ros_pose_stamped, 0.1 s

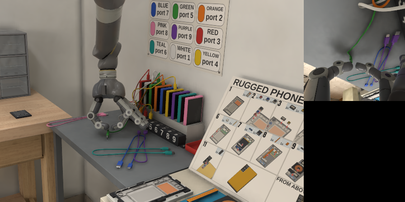R 585 -82 32, -17 -21 -96, 45 -89 12, 5, tips 0 -16 157, 30 124 157, 0 13 159, -30 124 158. Base. Camera -263 -810 473, 80 53 -29, 56 -83 4
pose: {position: {x: 0.5850, y: -0.0824, z: 0.0325}, orientation: {x: 0.965, y: 0.221, z: -0.110, w: 0.085}}
gripper: {position: 0.0053}
thumb: {thumb_x: 0.0000, thumb_y: -0.0159, thumb_z: 0.1574}
index: {index_x: 0.0303, index_y: 0.1237, index_z: 0.1573}
middle: {middle_x: 0.0000, middle_y: 0.0127, middle_z: 0.1593}
ring: {ring_x: -0.0303, ring_y: 0.1235, ring_z: 0.1581}
base: {forward: 0.0000, left: 0.0000, turn_left: 0.000}

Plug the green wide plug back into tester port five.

pose: {position: {x: 0.5861, y: -0.0824, z: 0.0298}, orientation: {x: 0.962, y: 0.239, z: -0.096, w: 0.089}}
gripper: {position: 0.0023}
thumb: {thumb_x: 0.0000, thumb_y: -0.0150, thumb_z: 0.1562}
index: {index_x: 0.0303, index_y: 0.1228, index_z: 0.1586}
middle: {middle_x: 0.0000, middle_y: 0.0104, middle_z: 0.1580}
ring: {ring_x: -0.0303, ring_y: 0.1233, ring_z: 0.1573}
